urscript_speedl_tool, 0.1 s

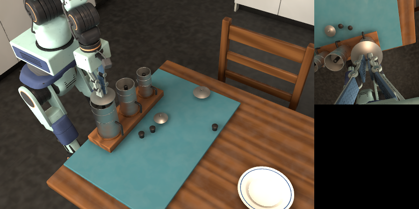R -239 822 833, -1 100 0, -58 -1 -82, 7. Base. Camera 1090, -5 74 68, 100 7 0

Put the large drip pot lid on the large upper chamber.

speedl(in_tool([-0.053, -0.006, 0.054, 0.00, 0.00, 0.00]), a=5)
rq_move(255)
set_base([0.000, 0.000, 0.00])
